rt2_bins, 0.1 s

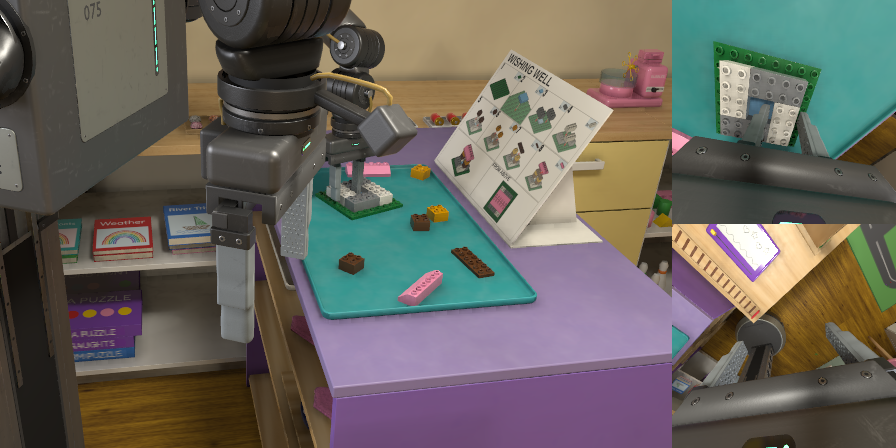R 451 -367 1150, 0 0 -100, 0 -100 0, 110. L 293 539 813, 3 -2 -100, -64 -77 0, 40. Base. Camera 610 -820 1437, -21 87 -45, 96 26 5

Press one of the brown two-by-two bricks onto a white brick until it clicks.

0 128 128 128 128 128 128 0 128 128 130 128 128 128 150 128 128 128
